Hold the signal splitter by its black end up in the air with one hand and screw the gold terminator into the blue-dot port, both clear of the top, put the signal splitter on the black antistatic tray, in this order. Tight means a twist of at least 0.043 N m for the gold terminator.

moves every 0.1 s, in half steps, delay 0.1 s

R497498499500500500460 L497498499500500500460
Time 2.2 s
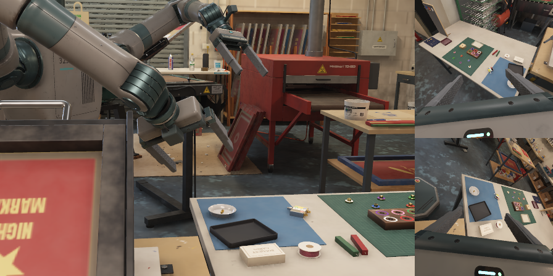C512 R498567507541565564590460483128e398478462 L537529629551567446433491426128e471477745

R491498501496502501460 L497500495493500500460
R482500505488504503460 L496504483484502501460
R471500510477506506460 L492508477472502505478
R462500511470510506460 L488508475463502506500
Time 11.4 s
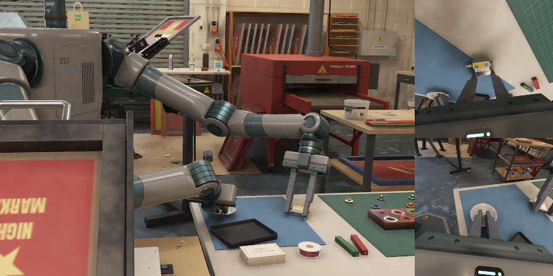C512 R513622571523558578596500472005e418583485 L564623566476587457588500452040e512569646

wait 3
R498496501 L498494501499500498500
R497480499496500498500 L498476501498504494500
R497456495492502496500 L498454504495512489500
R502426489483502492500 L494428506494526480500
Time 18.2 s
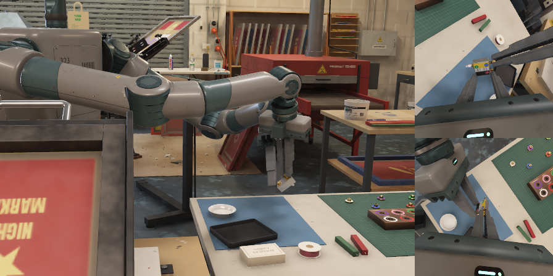C512 R556593563509595529580511441005e467536524 L549606569500579438454445430040e506578679

R497498499514520524500
hold
hold
hold
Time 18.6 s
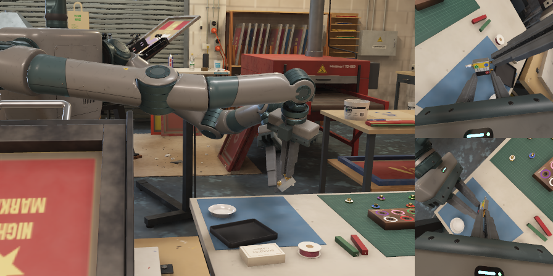C512 R556593564501594535573523435005e470532533 L550606569499579438454445430040e506578679

R493498497 L495496496
hold
hold
R494498502501500497510
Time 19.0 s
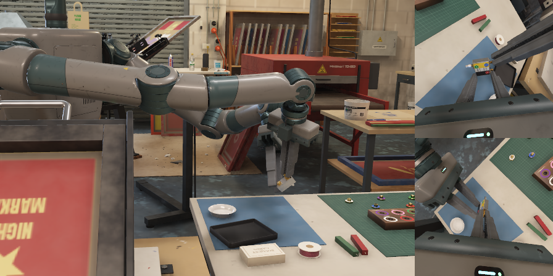C512 R556593563501594535573523435005e469532533 L549606569499579438454445430040e506578679

R494498502501500497508
hold
hold
R494498499503502498500
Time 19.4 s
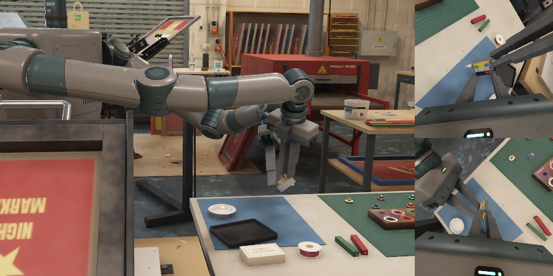C512 R556593563502594535573523435013e469533531 L549606569499579438454445430040e506578679

R493498497512504489500
R492498496521506481500
R489498491528508477500
R490496492530508473500
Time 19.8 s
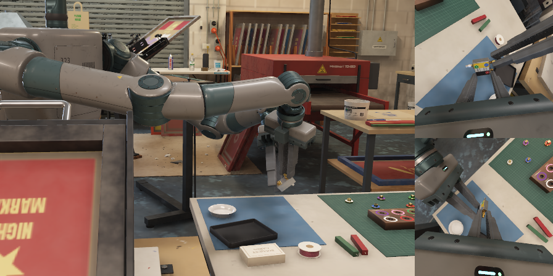C512 R556593563511590543573522435013e464540519 L549606569499579438454445430040e506578679

R489496495531510472500
R492496498531510472500
R492498498533510473500
R494498499533508473500
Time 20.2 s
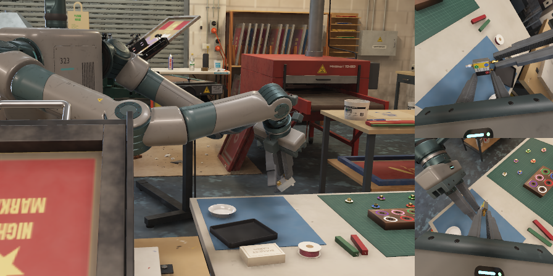C512 R555593563527578556573522435013e454553505 L549606569499579438454445430040e506578679

R496500498533508470500
R496498498531508472500
R495500496528508474500
R494498499523508480500
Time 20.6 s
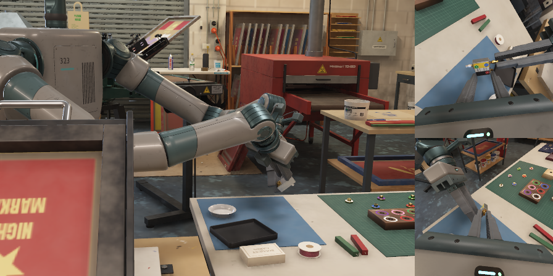C512 R555593562541562567573521435013e444566498 L549606569499579438454445430040e506578679

R494498499515504487500
hold
hold
hold
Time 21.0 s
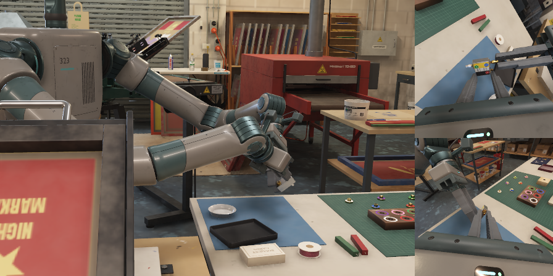C512 R554593562546555570573522435013e441571498 L549606569499579438454445430040e506578679

hold
R497498499500500500487
hold
hold
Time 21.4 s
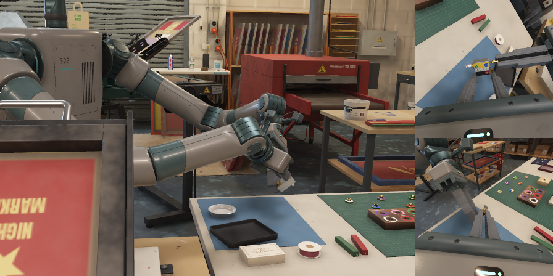C512 R554593562546555570573522435005e441571498 L549606569499579438454445430040e506578679

hold
R498498501501502502500
R498498501516520523500
R498498501533542552500
R496498501549560576500
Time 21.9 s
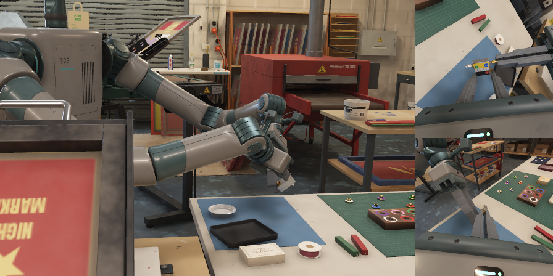C512 R554593562546555570568529432005e441571498 L549606569500579438454445430040e506578679

R496498501555568586500
R496498501558570589500
R497498499559570591500e505504511
R497498499560572592500
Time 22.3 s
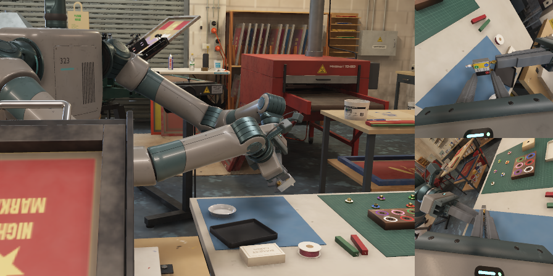C512 R554593562546555570515573433005e441571498 L549606569499579438454445430040e506578679

R497498499560572592500
R497498499559572591500
R497498499559572591500
R497498499559572591500
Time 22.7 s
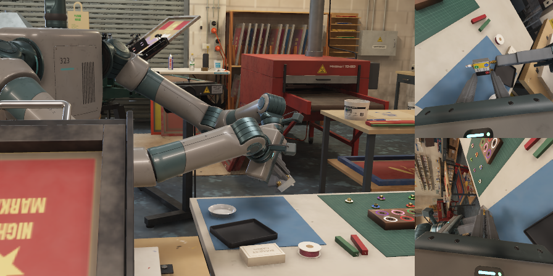C512 R554593562546555570451581469005e441572498 L549606569499579438454445430040e506578679

R497498499560570592500
R497498499560570592500
R497498499560570592500
R496498501557572592500
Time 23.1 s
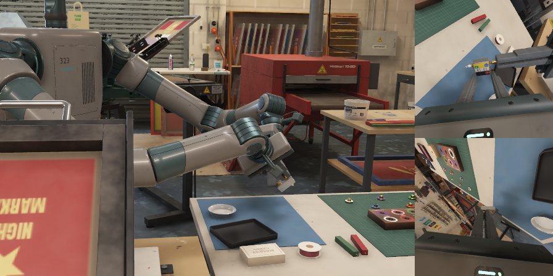C512 R554593562546554570414545522005e441572498 L549606569499579439454445430040e506578679

R496498501557572592500e505504511
R496498501560570592500
R496500501559570591500
R496500501544552569500
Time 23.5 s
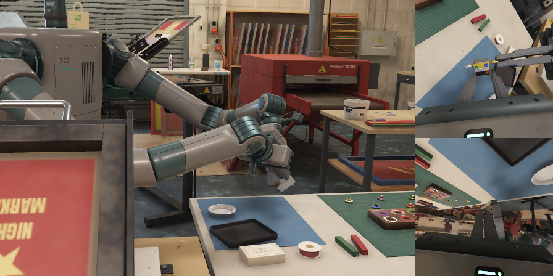C512 R554593562546555570428477566005e441573499 L549606569499579439454445430040e506578679

R496498501524530539500
R496498501
hold
hold
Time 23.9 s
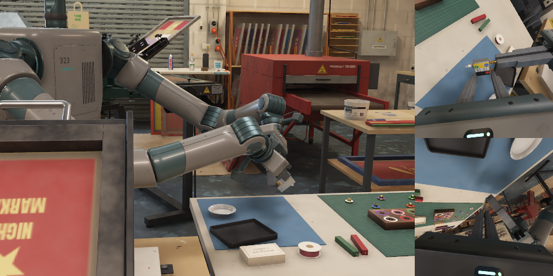C512 R554593562546555569443459571005e441573499 L549606569499579439454445430040e506578679

hold
R496498501500500500510
R496498501500500500508
hold
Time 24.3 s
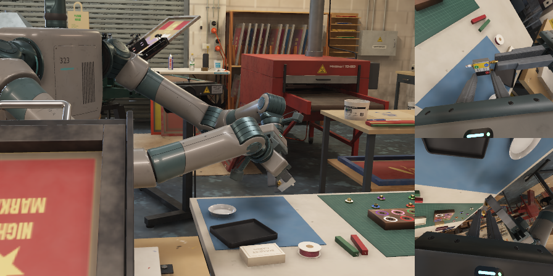C512 R554594562546555569443459571013e441573499 L549606569500579438454445430040e506578679

hold
R497496499492490488500
R497498499476468461500
R497498499457446433500
R497498499445432414500
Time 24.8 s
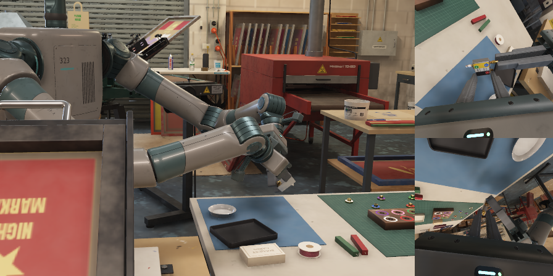C512 R554594562546555570427478565013e441573499 L549606569500579438454445430040e506578679

R497496499439428406500
R497496499438426404500
R497498499438426404500
R497498499438426404500
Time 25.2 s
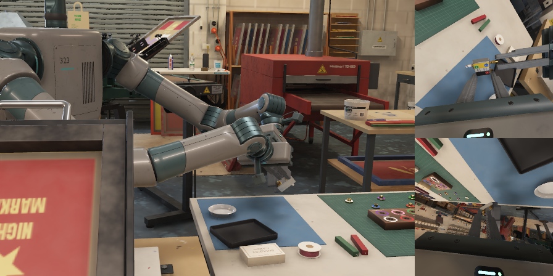C512 R554593562546555570411533532013e441572498 L549606569499579438454445430040e506578679

R497498499439426403500
R497496499439426403500
R497496499439426406500
R497498499439426406500
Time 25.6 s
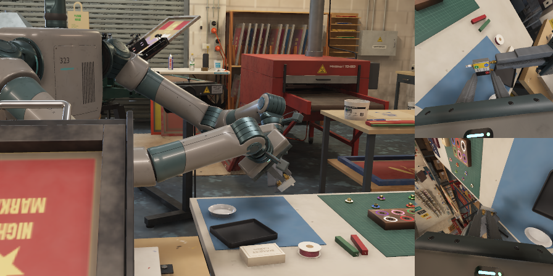C512 R554594562546555570442578478013e441571498 L549606569499579438454445430040e506578679

R497496499438426404500
R497498499438426404500
R497498499438426404500
R497498499438424404500e506502508
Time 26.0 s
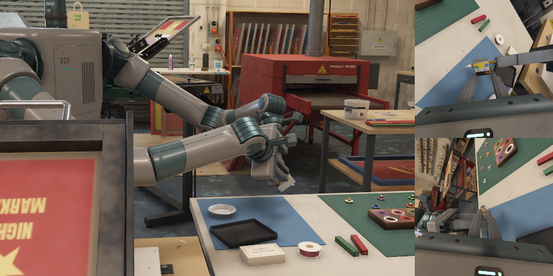C512 R554593562546555570505577436013e441571497 L549606569499579438454445430040e506578679

R497498499438424404500
R497498499439424406500
R497498499439426406500
R497496499441426405500
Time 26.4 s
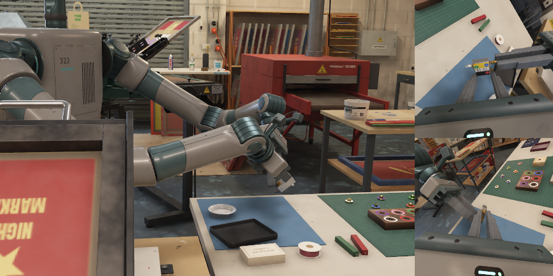C512 R554594562546555570567530432013e441571498 L549606569499579438454445430040e506578679

R496498501439426403500
R496498501438426404500
R497498499438426404500
R497496499438426404500
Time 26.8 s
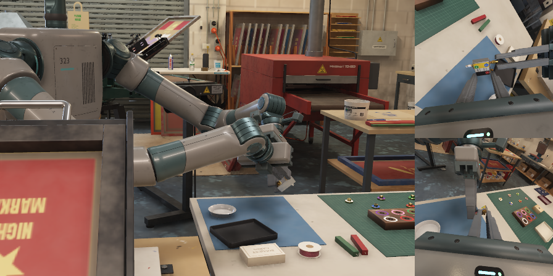C512 R554594562546555570589466468013e441571497 L549606569499579438454445430040e506578679

R497496499438424404500
R497498499438424404500
R497498499438426404500
R497498499439426406500
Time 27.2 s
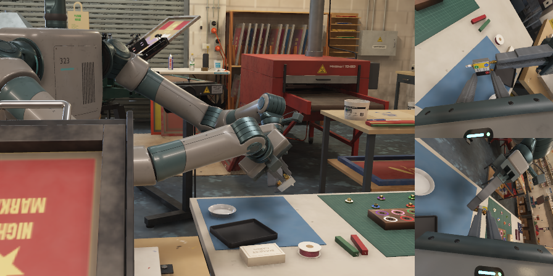C512 R554593562546555570558422523013e441571497 L549606569499579438454445430040e506578679

R497498499443432413500
R498496501456446431500
R498498501470464452500
hold
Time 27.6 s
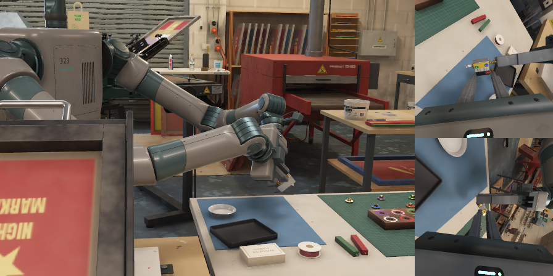C512 R554593562546555570501421561013e441570497 L549606569499579438454445430040e506578679

R497498499493492490500
hold
hold
hold
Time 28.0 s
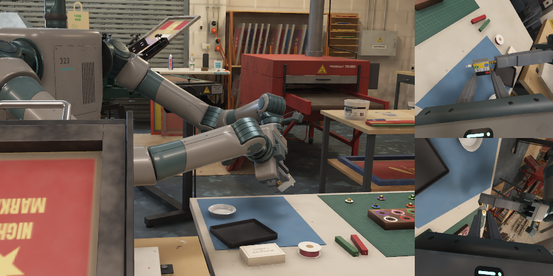C512 R554594562546555570495423564013e441570497 L549606569499579438454445430040e506578679

R496496501500500500487
hold
hold
hold
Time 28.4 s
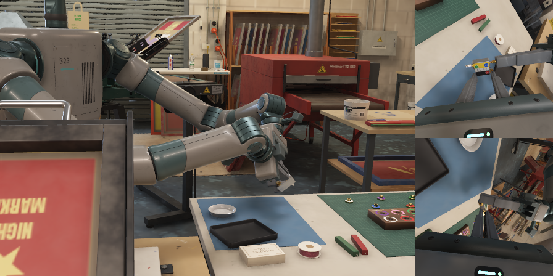C512 R554593562546555570495423564005e441570497 L549606569500579438454445430040e506578679

R497498499501502502500
R497498499517520525500
R497498499537544555500e504506509
R497498499552564581500
R497498499560572592500
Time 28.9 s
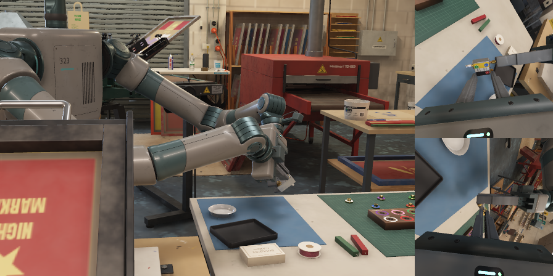C512 R554593562546555570526417549005e441571497 L549606569499579438454445430040e506578679

R497498499562574596500
R497498499563576597500
R497498499563576597500
R497498499562576596500
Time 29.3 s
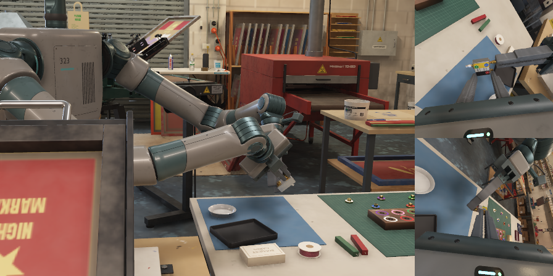C512 R555593562546555570579439496005e441571498 L549606569499579438454445430040e506578679

R496498501562576596500
R496498501562578596500e501508509
R496498501563578597500
R497498499563576597500
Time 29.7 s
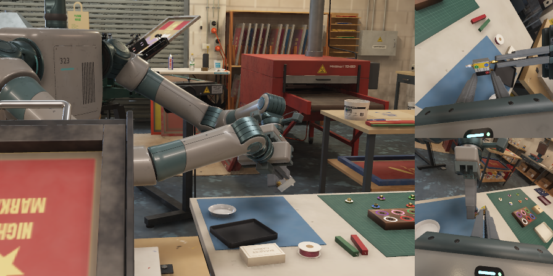C512 R554593562546555569581506441005e441571498 L549606569499579438454445430040e506578679

R497498499563576597500
R497498499563576597500
R497498499563576597500
R496498501563576597500
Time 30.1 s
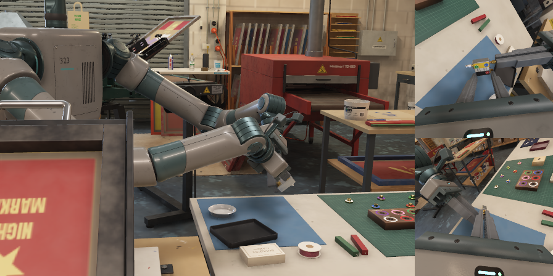C512 R555593562546555570538559429005e441572498 L549606569499579438454445430040e506578679

R496498501563576597500
R496498501563576597500
R496498501563576597500
R496498501563576597500
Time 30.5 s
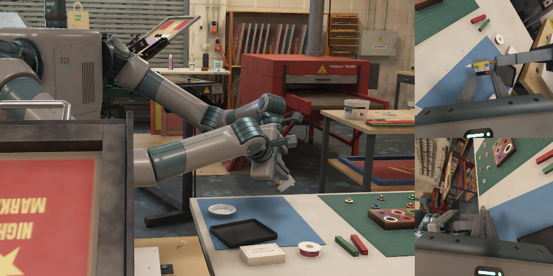C512 R555593562547555570469584455005e441572498 L549606569499579438454445430040e506578679

R496498501563574597500
R496498501563574597500
R496498501563574597500e505504511
R496496501563576597500
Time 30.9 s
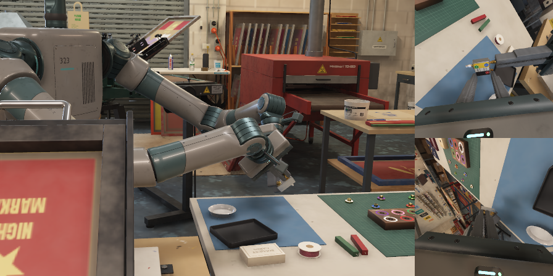C512 R555594562546555570419558509005e441572498 L549606569499579438454445430040e506578679

R496496501563576597500
R496496501563576597500
R496498501563574597500
R497498499562574596500
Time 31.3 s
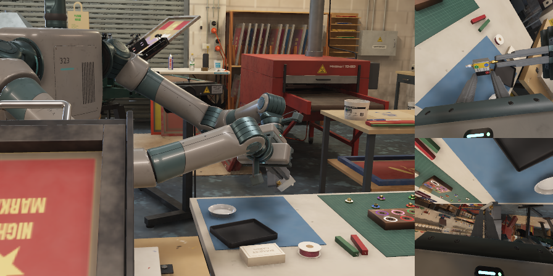C512 R554593562546555569422488562005e441573499 L549606569499579438454445430040e506578679

R497498499548556571500
R497496499528532541500
hold
hold
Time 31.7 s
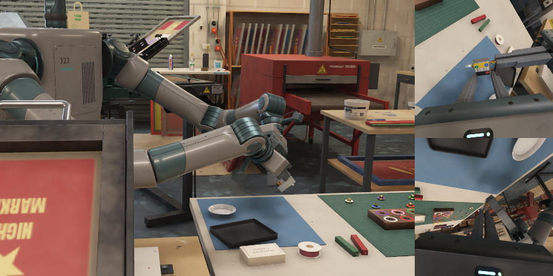C512 R555594562546555570441460570005e441573499 L549606569499579438454445430040e506578679

hold
hold
R496498501500500500510
R496498501500500500508
hold
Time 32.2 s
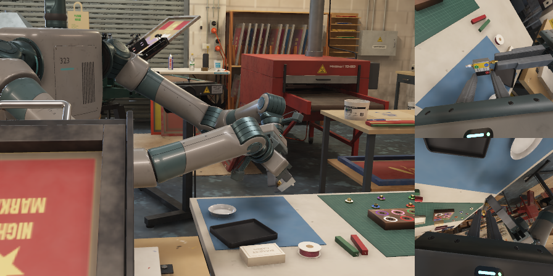C512 R554593562546555570442460571014e441573499 L549606569500579438454445430040e506578679

R497498499
R497498499492490488500
R497496499475468459500
R497496499457448433500
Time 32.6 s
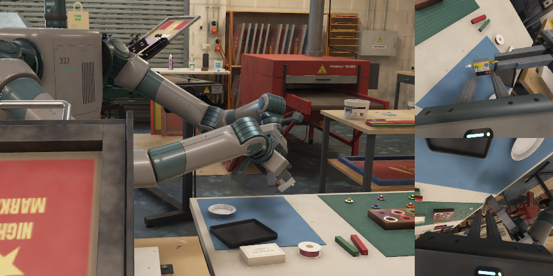C512 R554593562546555570435467569013e441573499 L549606569499579438454445430040e506578679

R497498499445434414500
R497498499440428408500
R497498499438426404500
R497498499438426404500
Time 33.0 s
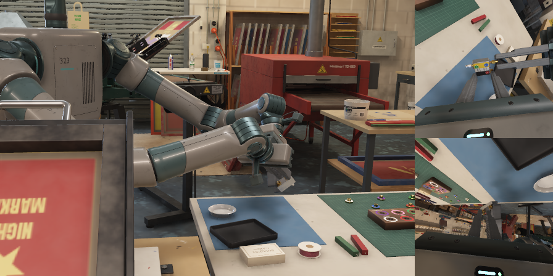C512 R554594562546555570411526538013e441572499 L549606569499579438454445430040e506578679

R497496499438426404500
R497496499439426406500
R497496499439426406500
R497498499439426406500e503502508
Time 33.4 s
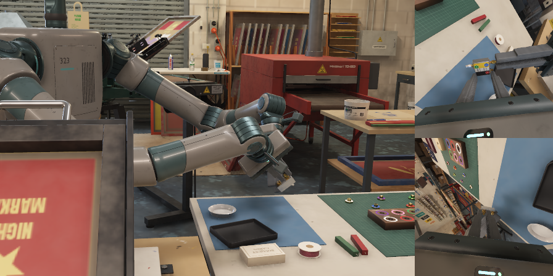C512 R554593562546555570435574484013e441571498 L549606569499579438454445430040e506578679

R497498499438426404500
R497498499438426404500
R497496499438426404500
R497498499439426406500
